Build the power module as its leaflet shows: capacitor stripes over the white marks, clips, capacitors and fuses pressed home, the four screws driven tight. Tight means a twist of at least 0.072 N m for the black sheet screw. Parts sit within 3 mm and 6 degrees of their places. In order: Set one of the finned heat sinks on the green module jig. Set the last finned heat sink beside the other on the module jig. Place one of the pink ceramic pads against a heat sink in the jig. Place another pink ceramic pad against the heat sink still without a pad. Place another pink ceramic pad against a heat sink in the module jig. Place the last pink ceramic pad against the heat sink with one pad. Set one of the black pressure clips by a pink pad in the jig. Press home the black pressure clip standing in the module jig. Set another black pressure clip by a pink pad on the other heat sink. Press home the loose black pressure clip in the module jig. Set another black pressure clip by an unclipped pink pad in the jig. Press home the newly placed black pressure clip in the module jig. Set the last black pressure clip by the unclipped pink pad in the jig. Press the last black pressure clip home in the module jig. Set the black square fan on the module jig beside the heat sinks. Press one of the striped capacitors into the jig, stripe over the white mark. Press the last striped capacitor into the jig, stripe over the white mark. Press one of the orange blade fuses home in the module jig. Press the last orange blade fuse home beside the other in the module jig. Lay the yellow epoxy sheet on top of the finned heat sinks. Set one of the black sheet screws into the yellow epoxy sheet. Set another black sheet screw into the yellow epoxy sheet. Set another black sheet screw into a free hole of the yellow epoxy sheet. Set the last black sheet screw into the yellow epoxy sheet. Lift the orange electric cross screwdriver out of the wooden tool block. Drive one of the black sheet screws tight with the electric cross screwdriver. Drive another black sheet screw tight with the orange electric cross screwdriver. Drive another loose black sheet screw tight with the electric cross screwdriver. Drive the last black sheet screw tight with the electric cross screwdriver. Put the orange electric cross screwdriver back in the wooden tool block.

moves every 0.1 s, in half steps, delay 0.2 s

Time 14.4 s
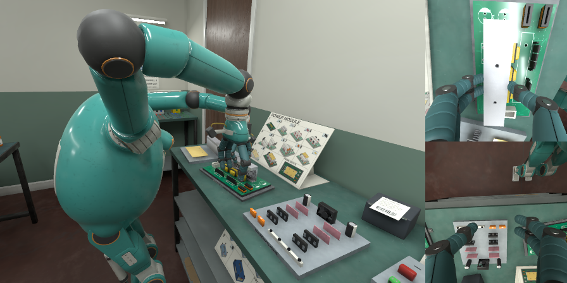C518 R516566385500600500459500591064t500459646i512540647m488540647e462492336 L535595477502600501416503446036t500527645i512474647m488474647e478534526

L499486502t500502500i500497500m500497500
L498474506500498500500i500497500m500497500
L497468511500494500500t500501500
L490476526500478500500
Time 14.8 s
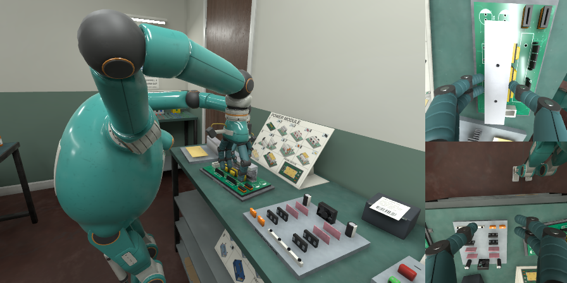C518 R516566385500600500459500591064t500459646i512540647m488540647e462492336 L535594477502600501416503446043t500531645i512471647m488471647e478534527

L485486543500456500500t500501500
L481494557500440500500t500501500e481486551
L478498564500432500500
L477500568499428502500
